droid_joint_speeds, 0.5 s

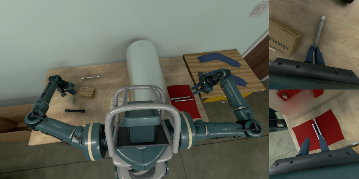R joints 88 100 -75 110 -60 96 -63, 309 -417 964, 2 43 -90, 98 -20 -8, 31. L joints 100 69 -114 74 106 -76 3, 475 483 826, 2 -15 -99, -1 99 -15, 8. Torso joints 305. Base. Camera -54 28 1728, 48 -5 -87, -11 -99 -1

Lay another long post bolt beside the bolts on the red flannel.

[0.17, -0.15, 0.45, -0.20, 0.68, 0.11, 1.13, 0.69, 0.36, 0.06, 0.26, -0.03, 0.05, -0.53, 0.00, 1.00, 0.001, 0.000, 0.000, 0.000]
